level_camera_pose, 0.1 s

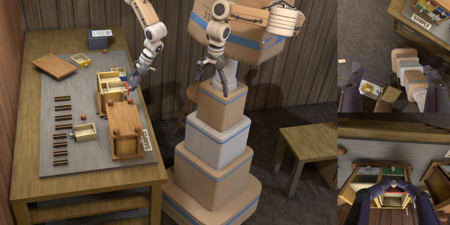R -128 1080 1584, -43 89 -12, 24 -2 -97, 7, tips 0 -12 145, 0 12 146. L 204 883 1328, 0 100 0, -69 0 73, 126, tips 0 75 146, 0 -74 147. Base. Camera 1205, 3 61 79, 100 -4 0
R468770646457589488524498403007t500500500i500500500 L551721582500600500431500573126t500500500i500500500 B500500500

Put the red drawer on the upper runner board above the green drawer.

R464770645457589487524498403000t500521489i500469481
